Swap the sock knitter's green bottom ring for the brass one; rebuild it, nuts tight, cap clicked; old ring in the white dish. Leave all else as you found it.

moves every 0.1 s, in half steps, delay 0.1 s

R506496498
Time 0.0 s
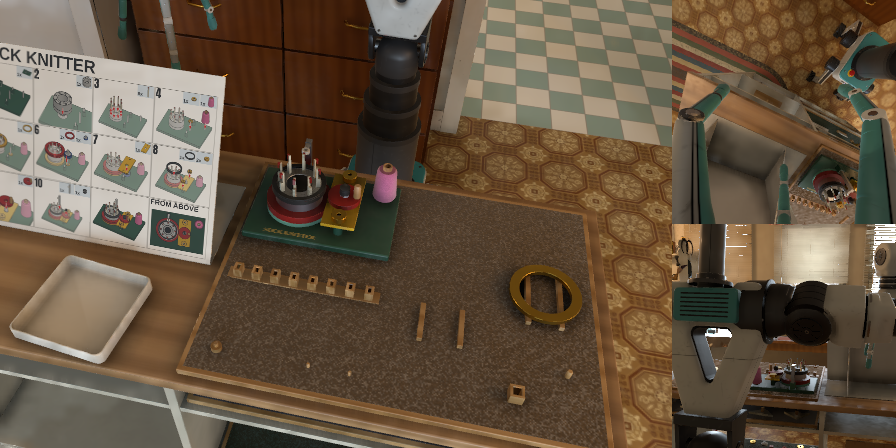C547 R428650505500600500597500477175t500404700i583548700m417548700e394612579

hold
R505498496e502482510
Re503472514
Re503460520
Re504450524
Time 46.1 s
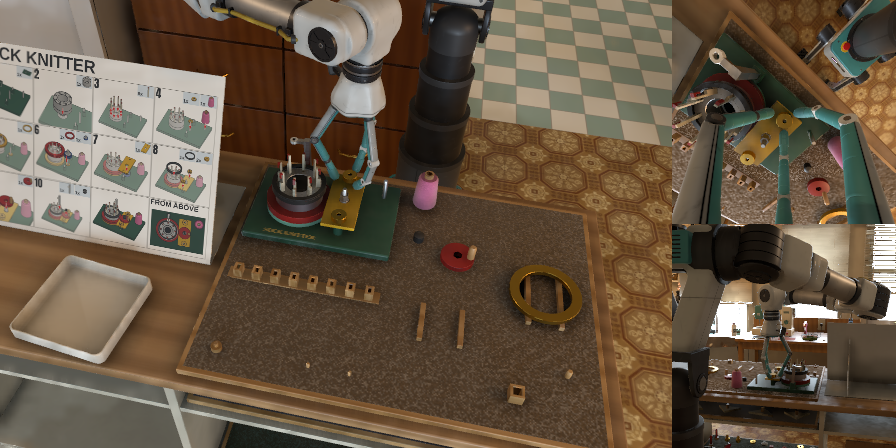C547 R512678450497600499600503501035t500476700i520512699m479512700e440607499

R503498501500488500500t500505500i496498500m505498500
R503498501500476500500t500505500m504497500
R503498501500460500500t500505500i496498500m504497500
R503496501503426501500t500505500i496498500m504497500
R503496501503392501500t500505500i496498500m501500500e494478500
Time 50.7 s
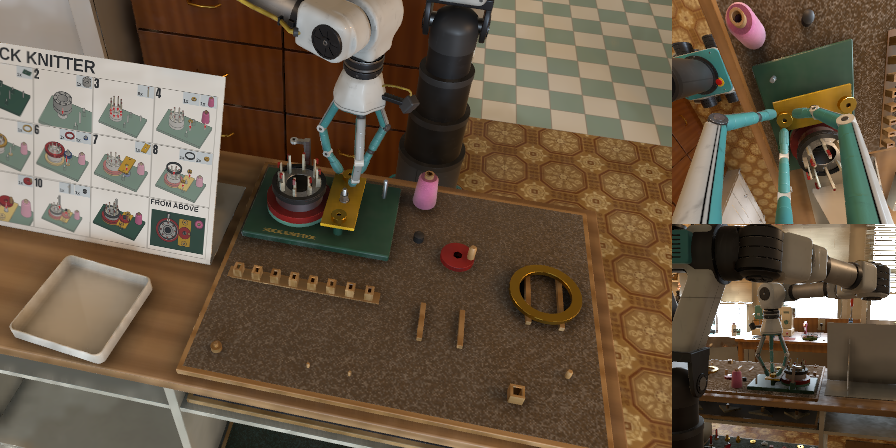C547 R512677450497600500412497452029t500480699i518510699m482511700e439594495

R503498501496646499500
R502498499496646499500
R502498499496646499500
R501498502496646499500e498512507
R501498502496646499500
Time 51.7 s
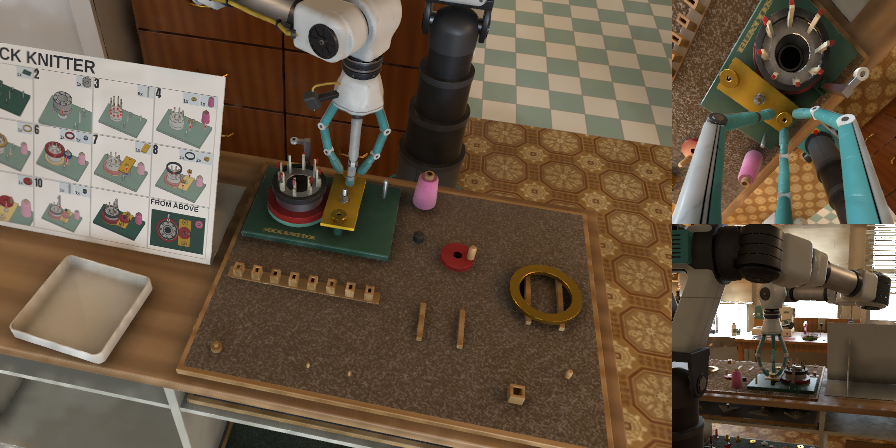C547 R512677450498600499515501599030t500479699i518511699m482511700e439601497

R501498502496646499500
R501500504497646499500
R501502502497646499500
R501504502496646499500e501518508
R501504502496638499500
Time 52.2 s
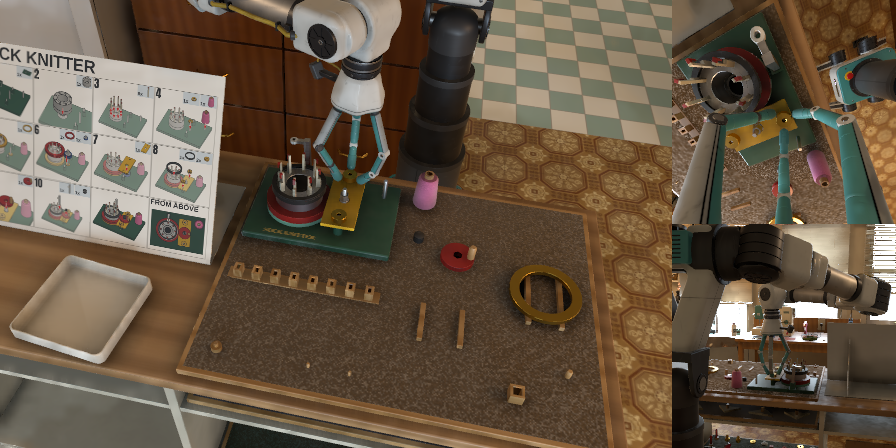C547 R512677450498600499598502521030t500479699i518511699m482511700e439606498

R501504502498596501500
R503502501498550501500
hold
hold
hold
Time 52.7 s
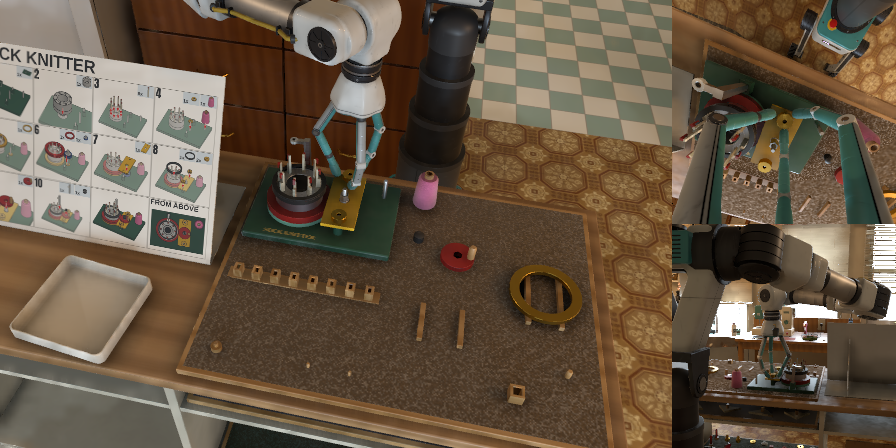C547 R512678450497600499594503467030t500479699i518511699m482511700e440607499

R503498501500494500500t500502500i498498500m503498499
R503498501502486499500t500504500i496497500m505497499
R501496502502474499500m504497500
R501496502502460499500t500504500i496498500m499500500
R501498502502426499500t500504501i501500500
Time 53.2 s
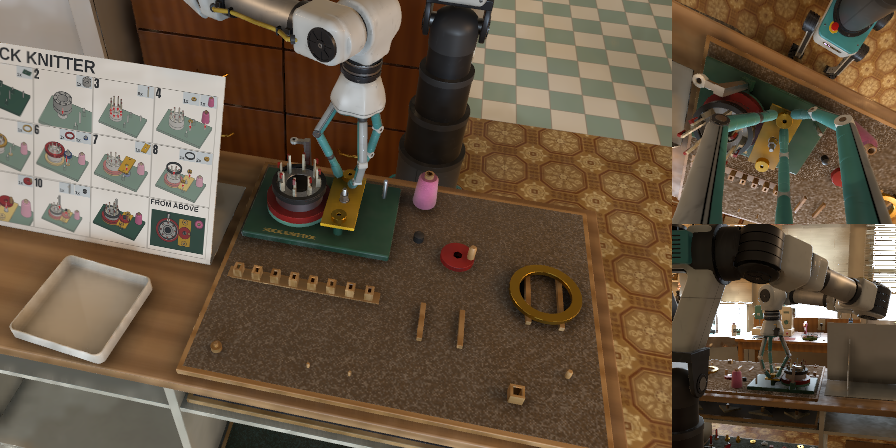C547 R512678450497600500597502477023t500483699i516510700m484509700e439607499

R503498501503394501500t500500501i501499500m500501500
R503498501503372501500t500503498i493494497m508496498
R504498501503364501500t500508496i487492495m514493496e495476498
R504498501503362501500t500512495i484490494m517491494
R503496501503362501500t500508498i490493497m512497497
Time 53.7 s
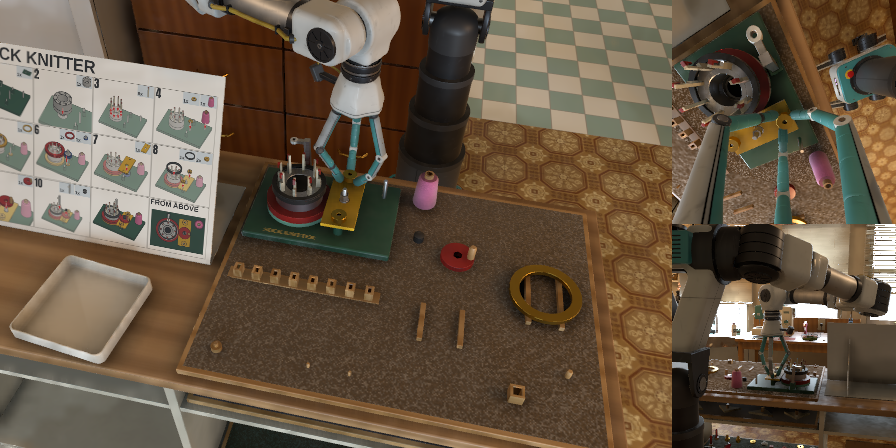C547 R512678450498600499582502557020t500484699i514509699m485507699e439603498

R503496501503362501500t500508498i488492496m513496496
R503496501503362501500t500507498i490493496m512497496
R503496503503360501500t500508497i488491495m514496495
R503496503503360503500t500509497i487490495m515495495e499480496
R503496503503362503500t500508498i488491496m514497496
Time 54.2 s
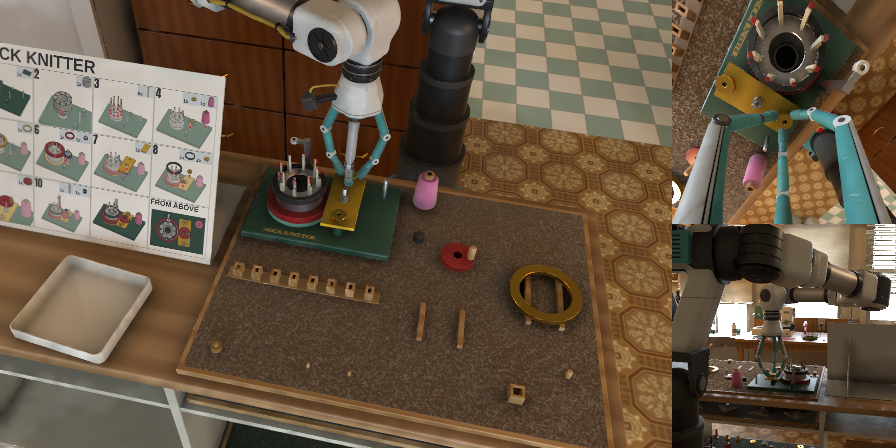C547 R512678450498600499491501600020t500484699i514508699m485507699e439600497

R503496503504362501500t500510497i487491495m515496495
R503496501504362501500t500511497i485490494m516495495
R501496502504360501500
R501496502503360501500e494480502
R501496502503362501500m516495494
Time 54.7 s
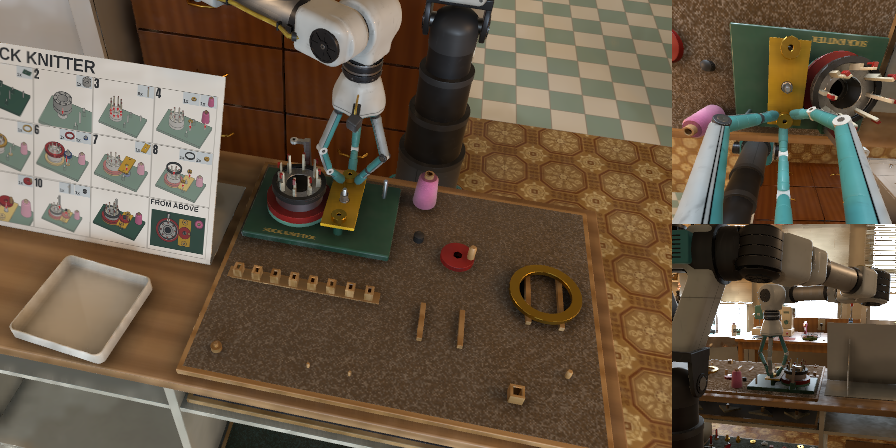C547 R512678450498600500409498541019t500485699i515508700m485507699e439596496

R501496502503362501500
R501496502503362501500
R501496502503362501500
R501496502503362501500
R501496502505360502500e497482499
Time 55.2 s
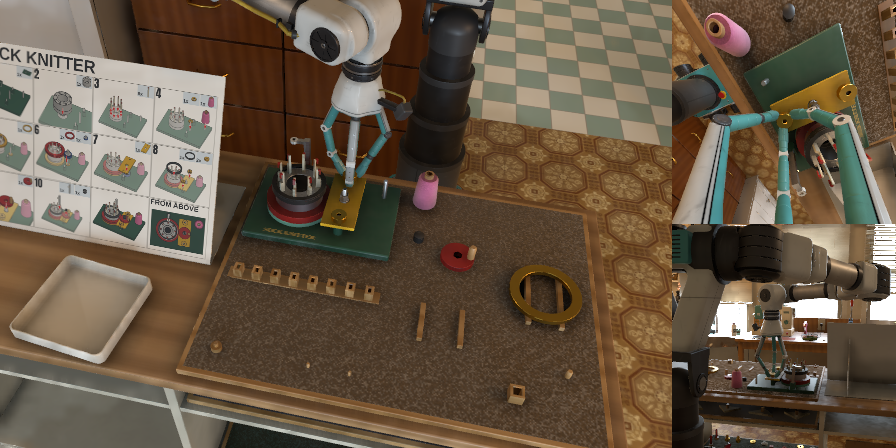C547 R512678450498600499413498450019t500485699i515508700m486507699e438594496

R503496501505360502500
R503496501503360503500
R503496501503362501500t500510497i484489493
R503496501504362501500t500508497i486490494m514496495
R503496501504370501500t500509497i485490494m515495495e496484501
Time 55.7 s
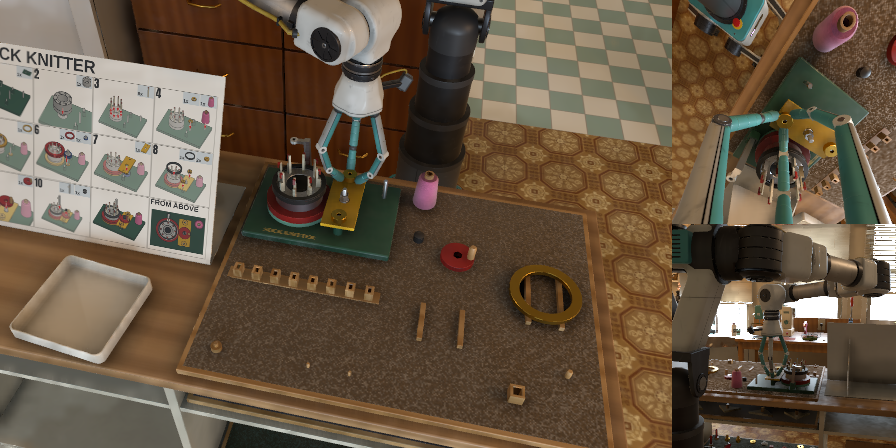C547 R512678450497600499501499400019t500485699i515508699m486507699e438591495

R503496501503408501500t500508497i486491494m514496495
R503496501501452502500t500507498i488492495m512497496
Rt500506498i489492495
R503496501500496500500
hold
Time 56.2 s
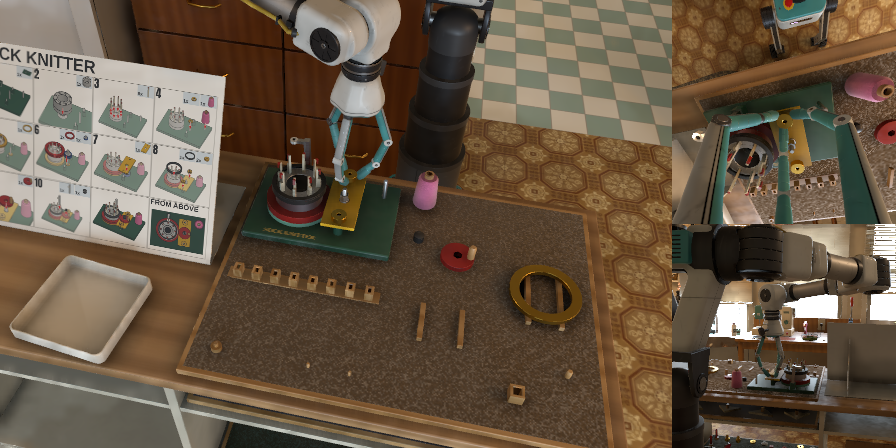C547 R512678450497600499559501419020t500484699i515508699m486508699e439589494

hold
R503496501500510500500t500505499i491494497m509498497
R503496503500522500500t500502500i497498499m503499499
R503494503498546501500t500499500i500501500m499500500
R503494503498570501500i501501500m499500500
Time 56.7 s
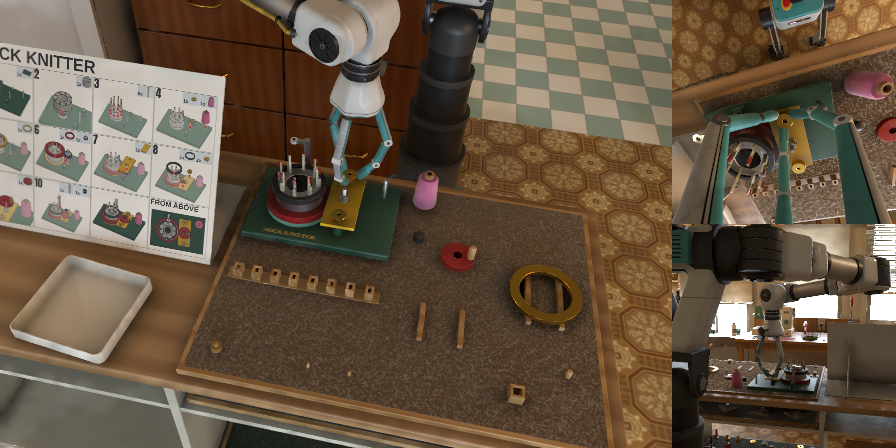C547 R512678450498600499552501415021t500483699i516507699m485508699e438589495

R505492502498600501500t500498500i501501500m498500500
R504490501497624499500t500498500i502501500m498501500
R504492501496638499500
R503496501496644499500e495508508
R503498501496646499500t500499500i500501500
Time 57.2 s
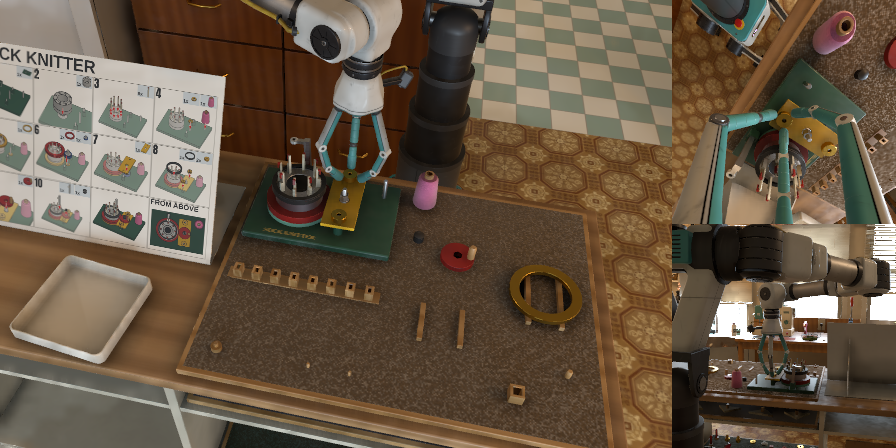C547 R512676450498600499471499404027t500481699i518509699m482510699e439591495

R503498501496646499500
R503498501496646499500t500498500i500501500m499501500
R503498501496646499500i500501500
R503498501496646499500e496512508
R503498501496646499500
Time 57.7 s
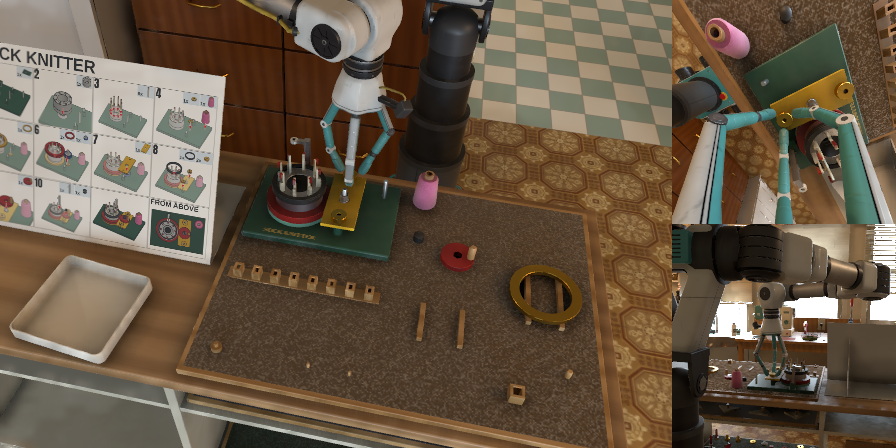C547 R512676450497600499401497483030t500479699i518510699m481511699e439594496

R503498501496646499500
R503498501496646499500
R502498499496646499500e496512508
R501500502496646499500
R501498502496646499500
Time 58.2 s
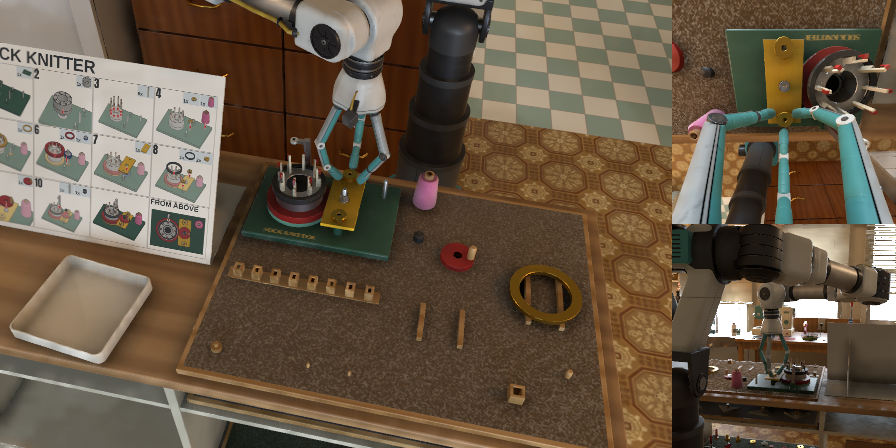C547 R512677450497600499433499574030t500479699i518510699m481511699e439597496

R501498502497644499500
R503498501497644499500
R502498499496646499500e498514507
R503498501496646499500
R503498501496646499500
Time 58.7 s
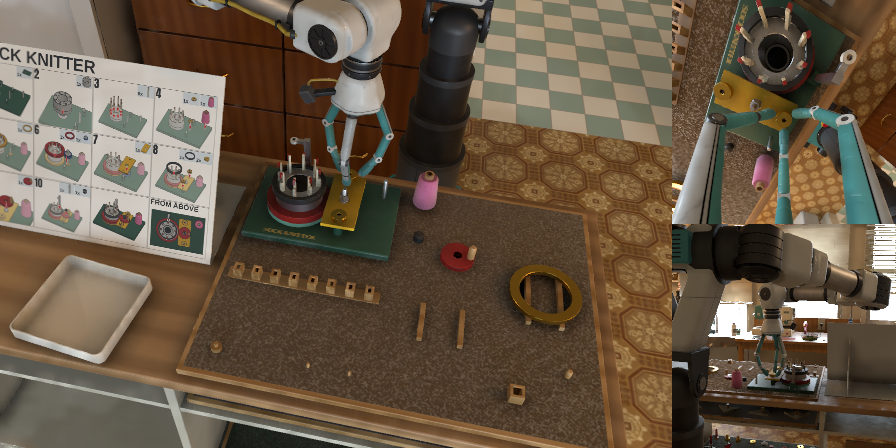C547 R512677450498600499546502589030t500479699i518510699m481511699e439601497

R501500504496646499500
R501502504497646499500
R501504502497646499500e499518509
R501506502497638499500
R501504502498596501500
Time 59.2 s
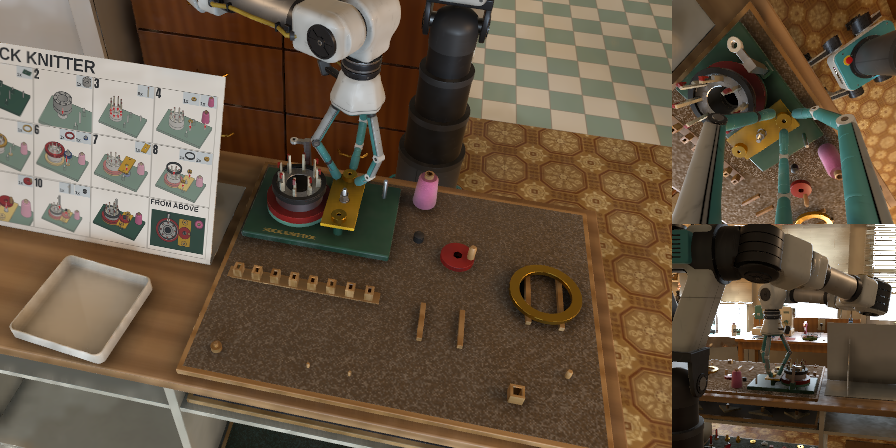C547 R512677450498600499600502499030t500479699i518510699m481511699e439606499

R503500501498550501500
R503498501
hold
hold
R503498501500494500500t500502500i498499500m502499500
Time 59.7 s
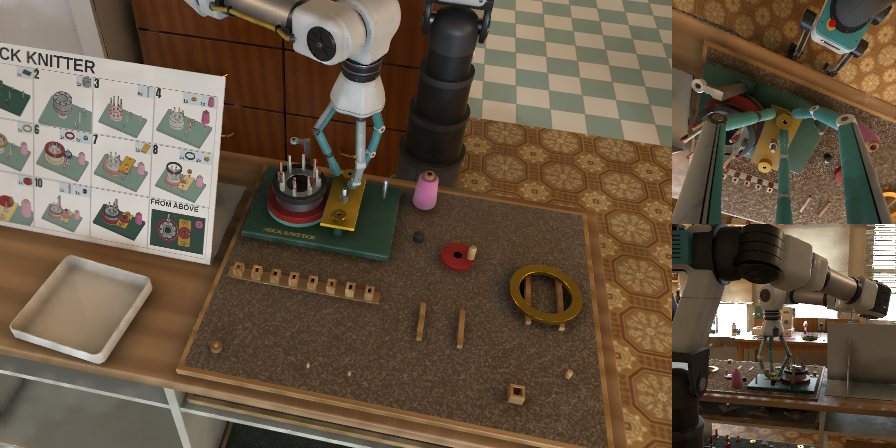C547 R512678450497600499594502467030t500479699i518510699m481511699e439607499

R503498501500486500500t500504500i496498500m504498500
R503498501500474500500t500504500i496498500m504498500
R503498501501460502500t500504500i496498500m504498500
R503498501503426501500t500504500i500500499m501500500
R503498501503394501500t500502499i496497498m504498498
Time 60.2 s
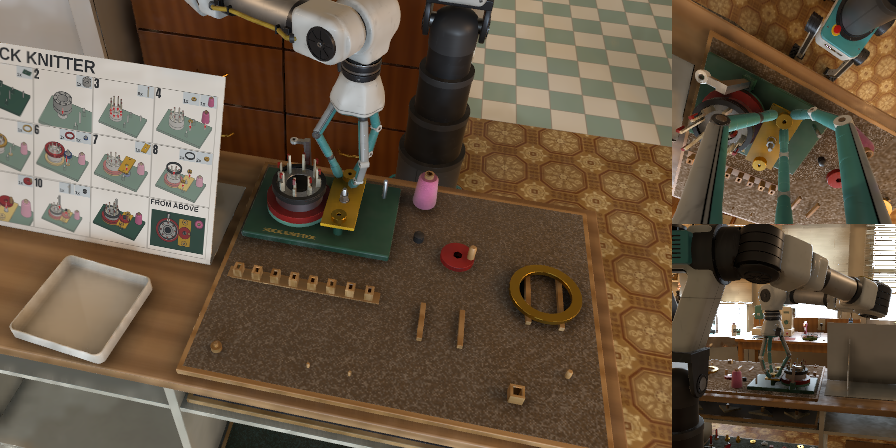C547 R512678450498600499598502480023t500483699i515509700m484509700e439606499

R503498501504372501500t500505498i490493496m511496496e494478500
R503498501504364501500t500507497i488491496m514495495
R503498501503362501500
R503498501503362501500t500508498i488491496m515496496
R503496501503362501500t500509497i486491495m516495495
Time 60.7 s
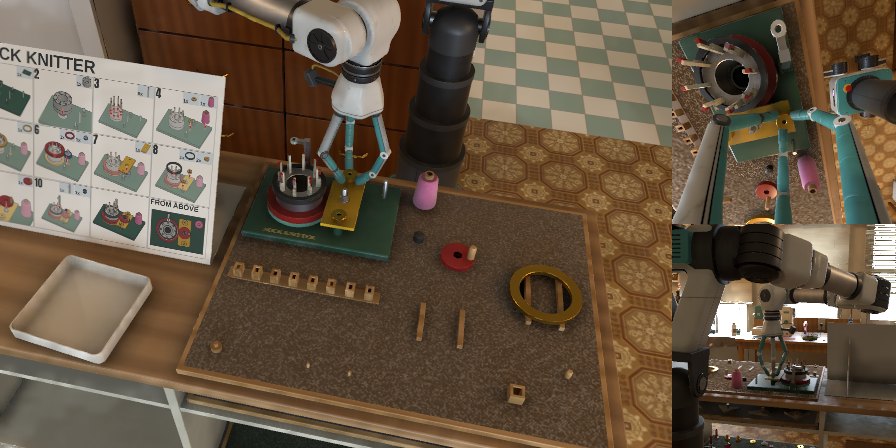C547 R512678450498600500575502566020t500484698i514509699m485507699e439603498

R503496501503362501500t500510497i485490494m518494494
R503496501503360501500e496478499
R503496501503360501500m518495494
R503496501503360501500
R503496501503362501500
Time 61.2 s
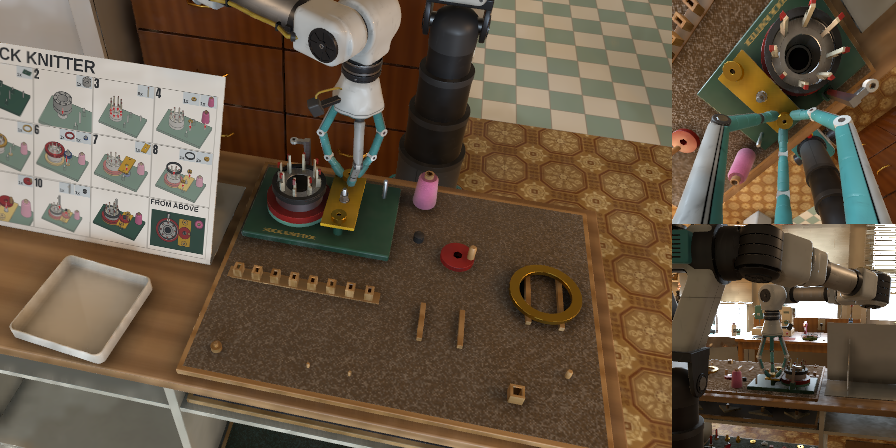C547 R512678450498600499470500595020t500485698i514509699m485507699e439598497

R501496502503362501500
R501496502503362501500
R501496502503362503500e496480499
R501496502503362503500
R503496501503360501500
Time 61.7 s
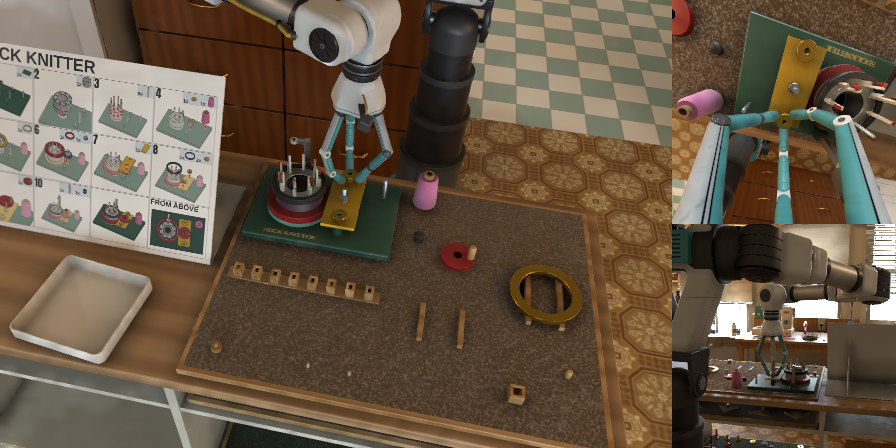C547 R512678450498600499402498521020t500485698i514508699m485507699e439595496

R501496502504360501500
R501496502504362501500
R503496501503362501500i484490494m518496494e496484501
R503496501503362501500
R503496501503360501500
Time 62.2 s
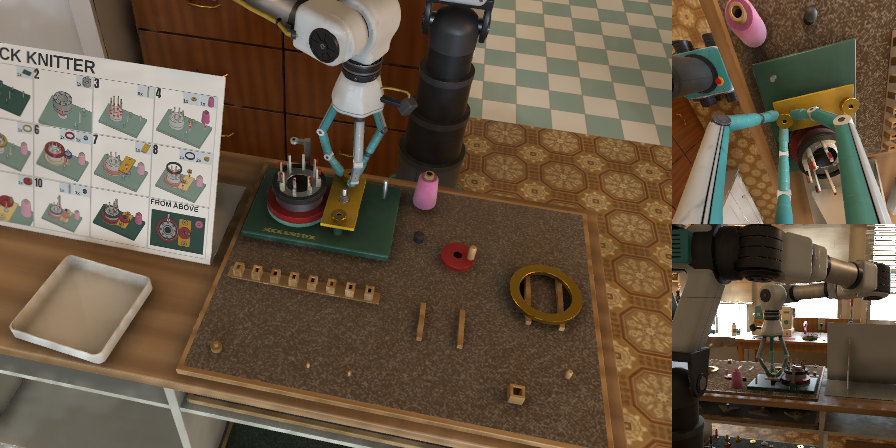C547 R512678450498600499426498433019t500485698i515508699m486508699e438593495

R503496501505360502500
R503496501505362502500i483492494m517495494
R503496501503362501500e498484501
R503496501503370501500
R503496501503408501500
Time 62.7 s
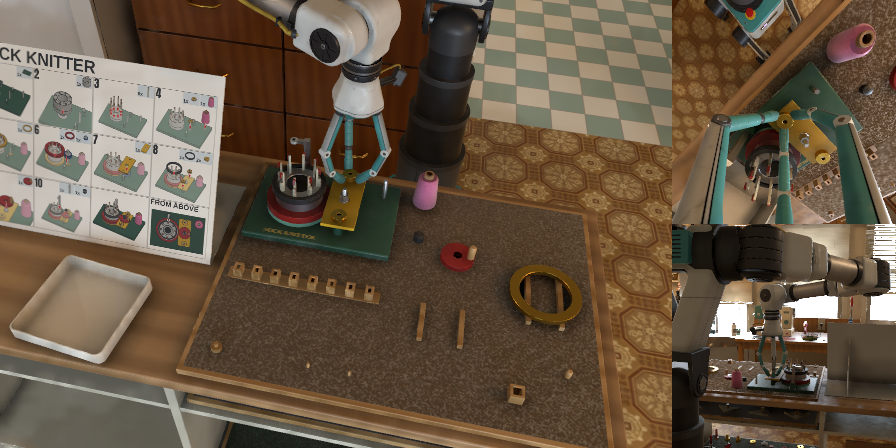C547 R512678450498600499531500405020t500485698i515509699m486508699e438589495

R503498501503452501500
hold
R503496501500496500500
hold
hold
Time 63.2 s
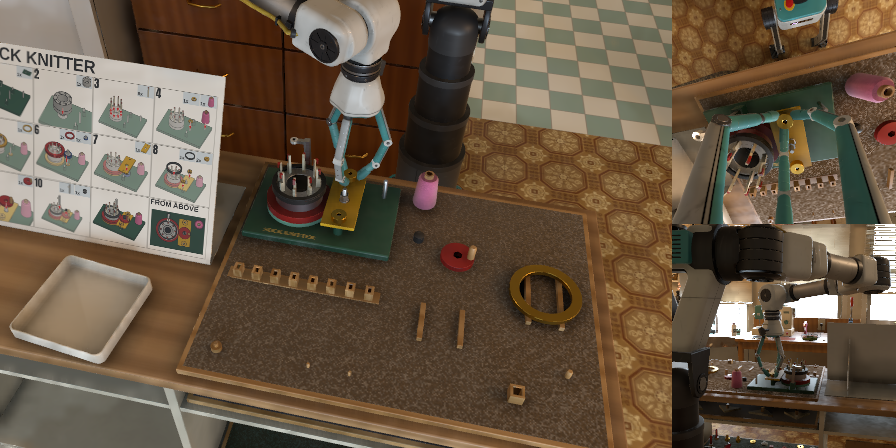C547 R512678450498600500559501419019t500485698i515509699m486508699e439588494

R503496503498510501500t500507498i487493496m513497496
R503496503498522501500t500502500i496498499m505499499
R505496502498546501500t500499500i500501500m499500500
R505494502498570501500t500499500i501501500m499500500
R504492501497600499500t500498500i501501500m499500500
R504490501497624499500t500498500i502501500m498501500e498504505
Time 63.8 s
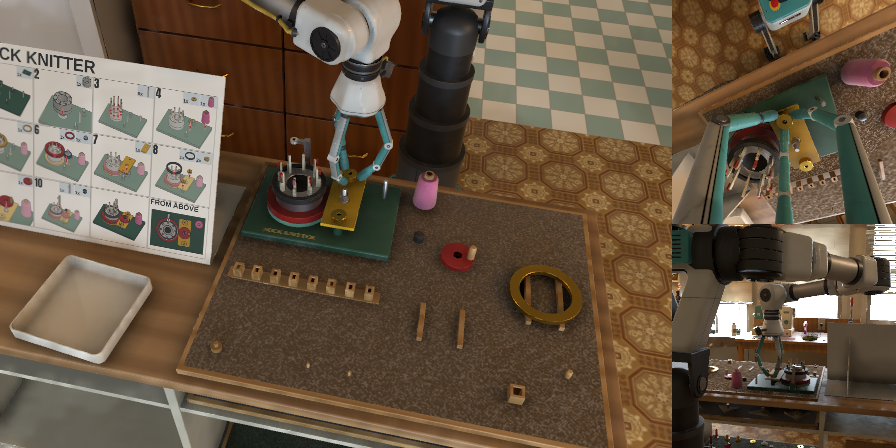C547 R512678450497600499538500407023t500483699i516509700m484510700e439589494

R503492501497638499500m498500499
R503496501496644499500t500500499m499500499
R503498501496646499500
R503498501496646499500t500499500m499501500
R503496501496646499500t500498501i501500500e495510508
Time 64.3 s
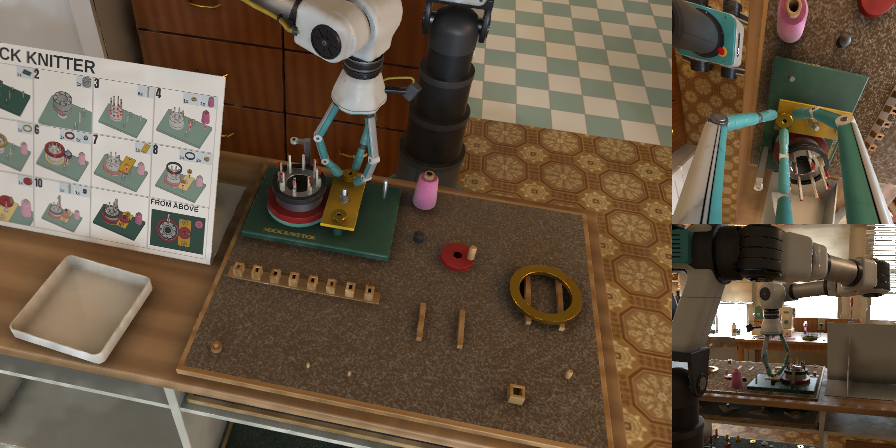C547 R512677450498600499442498419027t500482698i518510700m483510699e439591495

R503498501496646499500t500498501
R503498501496646499500t500498501
R503498501496646499500
R503498501496646499500
R503498501496646499500e496512508
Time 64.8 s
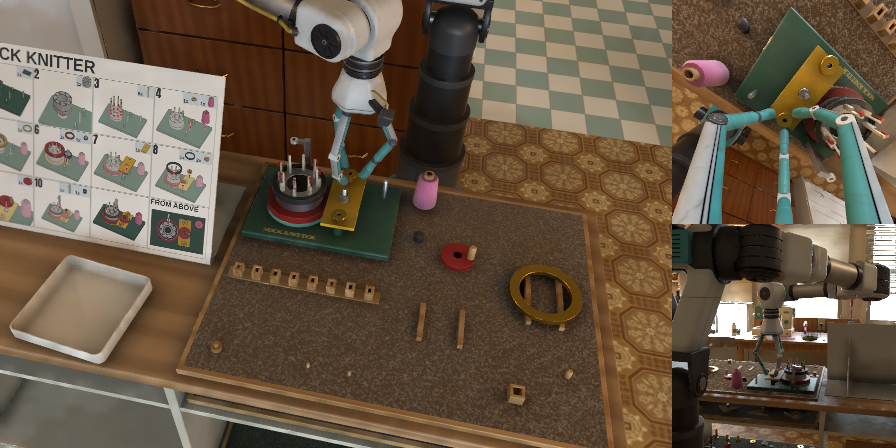C547 R512676450497600499404498527030t500479700i519510700m482511699e439595496

R503498501496646499500
R501498502497646499500
R501498502497646499500
R500498500496646499500e496512508
R503498501496646499500
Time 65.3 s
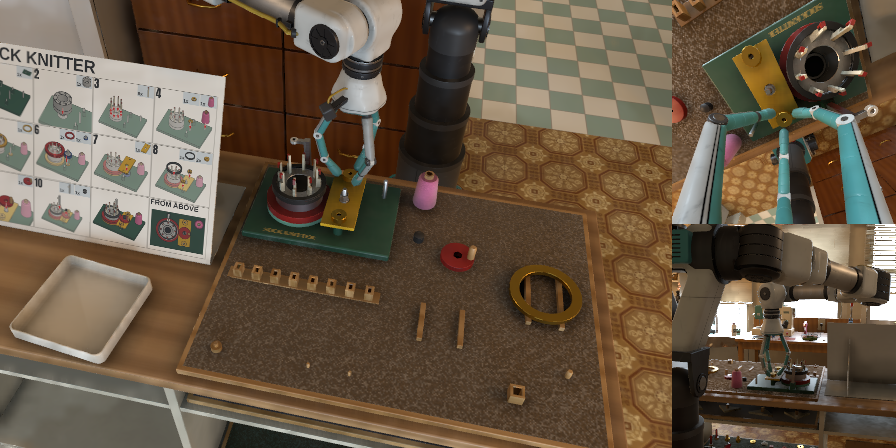C547 R512676450498600500482500598030t500479700i519510700m482511699e439598497

R503498501496646499500
R503498501496646499500
R501498502496646499500
R503500501497646499500e497514510
R503502503497646499500
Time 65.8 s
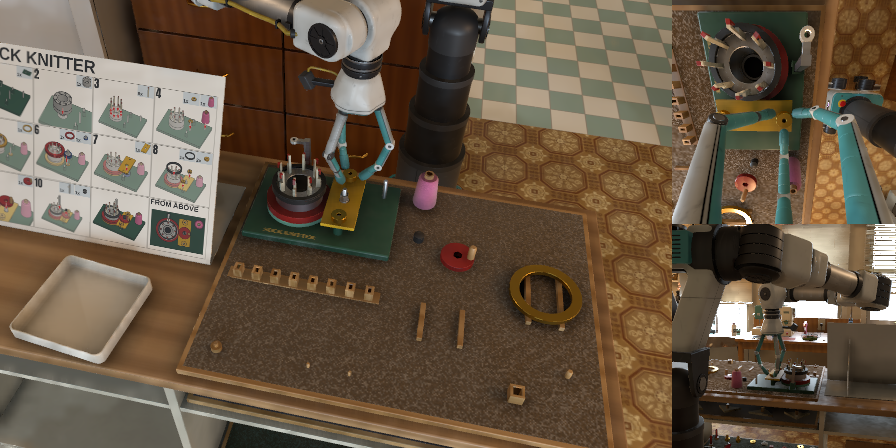C547 R512677450498600499573503569030t500479700i519510700m482511699e439601497

R501504502497646499500
R501504502496638499500
R501502502498596501500
R501500502498550501500
hold
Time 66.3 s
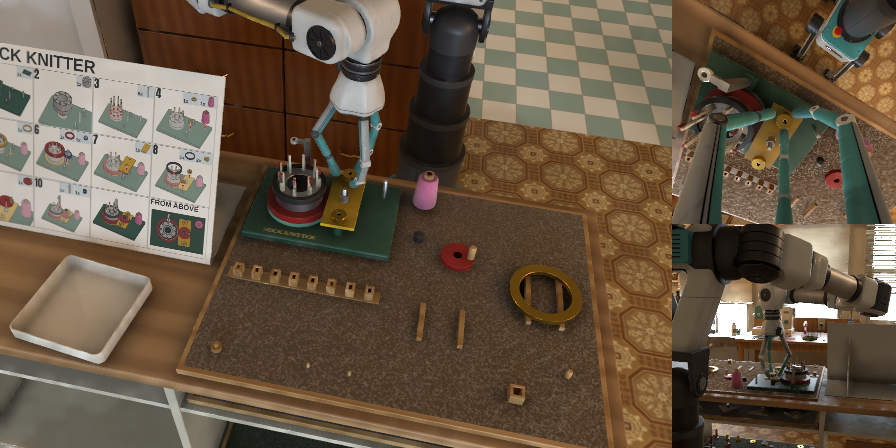C547 R512678450498600499595502470030t500479700i519510700m482511699e439606499

hold
hold
R503500501500494500500t500503500i497498500m501499501
R504500501502486499500t500505500i495497500m503498501
R503500501502474499500t500505500i495497500m504498500
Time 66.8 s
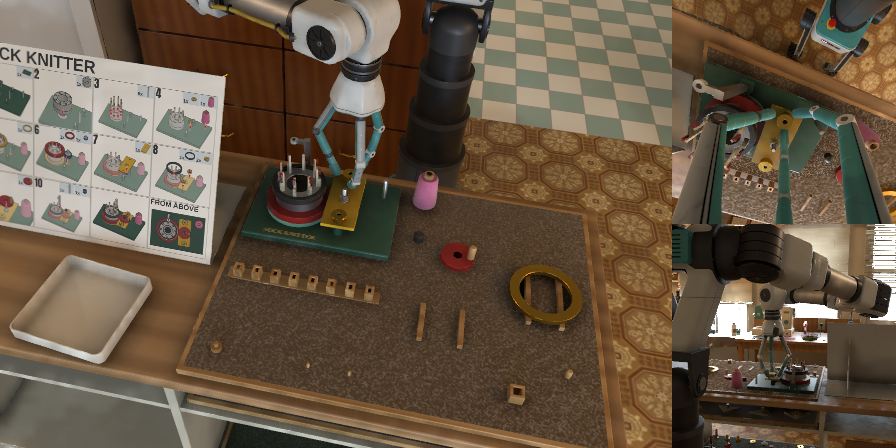C547 R511678450497600499595502468027t500481700i517509700m482510700e439606499

R503498501501458502500t500505500i499500500m505497500
R503498501501426502500t500501499i498499499m501499499
R503498501503394501500t500505498i492494497m507496497e495478498
R503498501504372501500t500508497i486490495m513495495
R503496501504364501500i488490495m514496496
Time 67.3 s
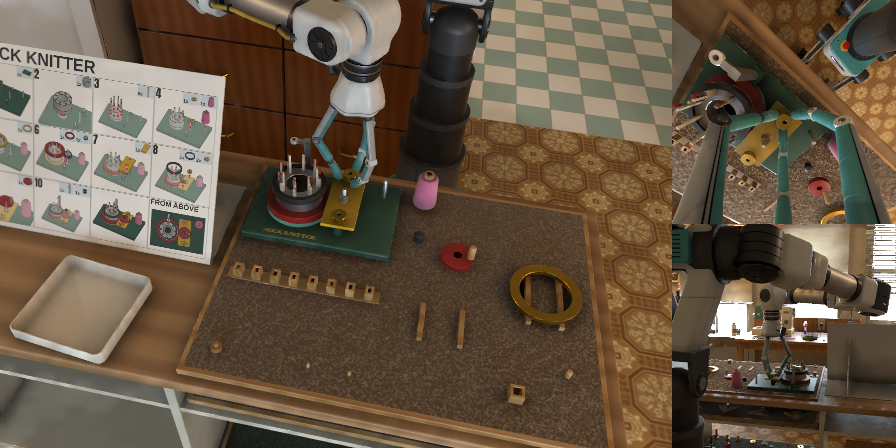C547 R512678450497600499600503509022t500484699i515510700m484507699e439604498

R503496501503362501500m513497496
R503496501503362501500t500509497i487490495m515497496
R503496501503362501500i488490495m514497496
R503496501503362501500t500508497i488491495m513498496
R503496503504360501500t500509498i487490495m515497496e496480499
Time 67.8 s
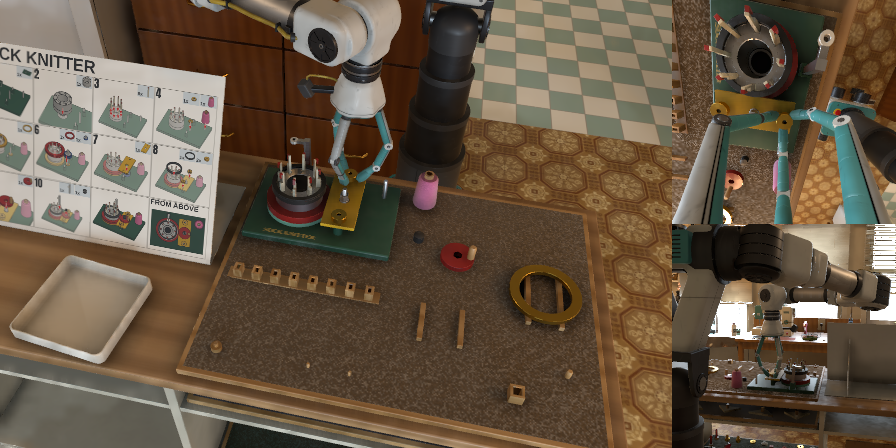C547 R512678450497600499533501594020t500485699i514509700m485508699e439600497

R503496503504360501500t500507498i488491495m513497496
R503496503503360501500t500509498i486490495m515497496
R501496504503362501500t500510497i484490494m516496495
R501496502503362501500t500512496i482489492m517495494
R501496502503362501500e499480498
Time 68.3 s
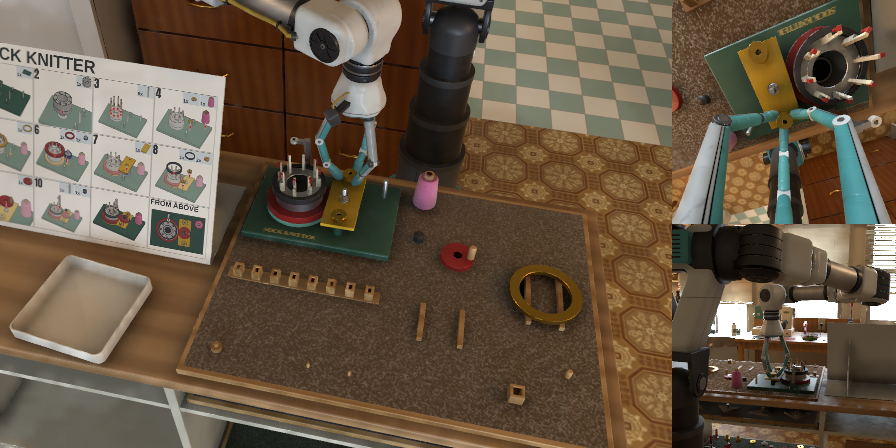C547 R512678450498600499434499575020t500485699i515508700m486508699e439597496

R501496502503362501500
R501496502503360501500i483489493
R501496502503360501500
R501496502503360501500
R501496502504362501500
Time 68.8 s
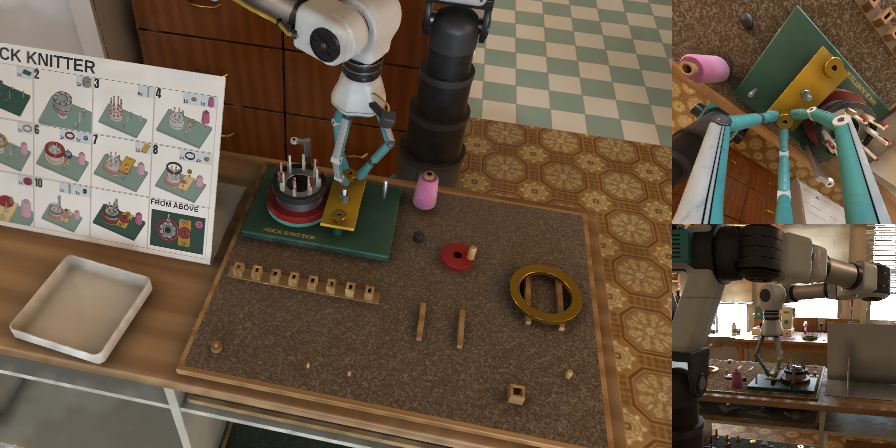C547 R512678450498600499402498479019t500485699i515508700m486508699e438593496

R503496501505362502500e499480496
R503496501503362503500
R503496501503360501500
R503496501503360501500
R503496501504362501500t500509497i484490494m516496495
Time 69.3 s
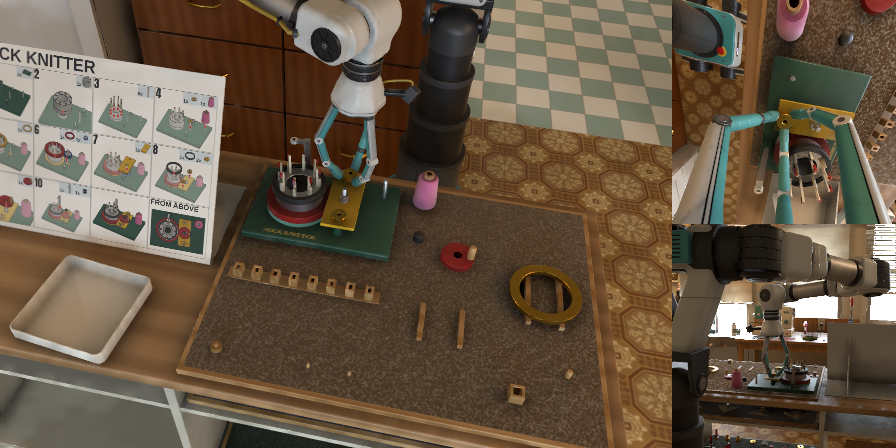C547 R512678450497600499460498408019t500485699i515508700m486508699e438590495

R503496501504362501500t500510497i483489493m517496494
R503496501503368501500
R503496501503408501500t500509497i484490494m516496495
R503496501501452502500t500510497i483489493m517495494
Rt500508497i485490494m515496495
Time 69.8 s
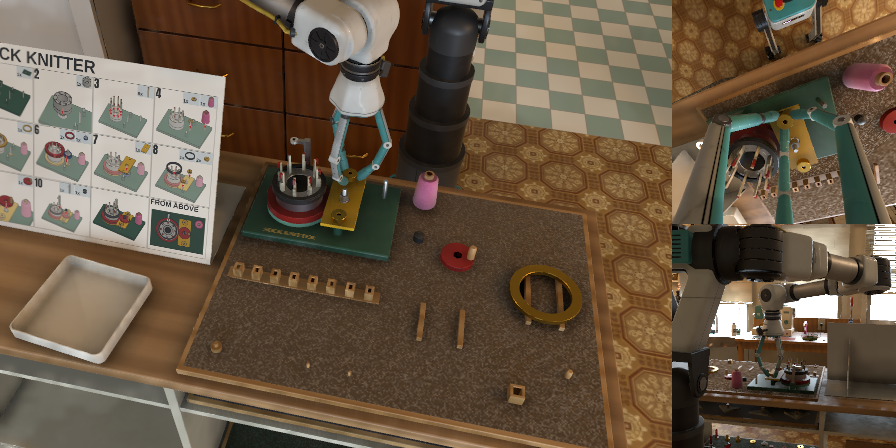C547 R511678450498600499556501417020t500485699i515508700m486509699e438589494

Rt500506498i487492495m512498496
hold
R503496503500502500500t500505499i490494497m509498498
R503496503500510500500t500502500i497498499m503499499
R503496503500522500500t500499500i501500500m499500500e499496503
